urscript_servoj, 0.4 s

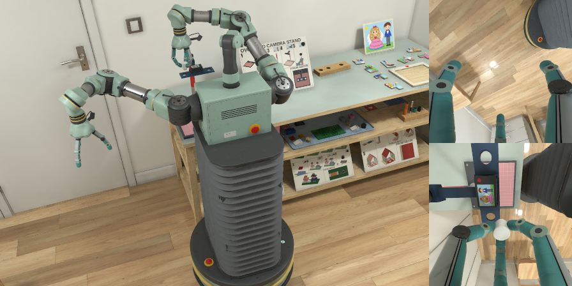R joints 124 -7 -92 67 -98 121 64, 435 116 372, -1 0 -100, -87 50 1, 23, tips 0 -19 146, 19 10 146, -15 9 146. L joints 102 42 65 113 29 127 66, 49 608 252, 0 0 -100, 0 -100 0, 142, tips 0 82 147, 71 -41 147, -71 -41 147. Torso joints 255. Base. Camera -1361 398 1216, 79 -17 -59, -27 -96 -7
servoj([2.1579, -0.1160, -1.6050, 1.1709, -1.7043, 2.1060, 1.1153]) # right
rq_move(214) # right
set_thumb([0.000, -0.019, 0.146]) # right
set_index([0.019, 0.010, 0.146]) # right
set_middle([-0.015, 0.009, 0.146]) # right
servoj([1.7842, 0.7262, 1.1295, 1.9784, 0.5125, 2.2224, 1.1542]) # left
rq_move(0) # left
set_thumb([0.000, 0.082, 0.147]) # left
set_index([0.071, -0.041, 0.147]) # left
set_middle([-0.071, -0.041, 0.147]) # left
set_torso([0.255])
set_base([0.000, 0.000, 0.0000])

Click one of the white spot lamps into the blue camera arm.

servoj([2.1094, -0.1403, -1.6396, 1.1078, -1.7253, 2.0667, 1.0725]) # right
rq_move(241) # right
set_thumb([0.000, 0.004, 0.134]) # right
set_index([-0.010, -0.006, 0.126]) # right
set_middle([0.013, -0.007, 0.126]) # right
servoj([1.7859, 0.7281, 1.1289, 1.9780, 0.5121, 2.2217, 1.1530]) # left
set_base([0.000, 0.000, -0.0001])
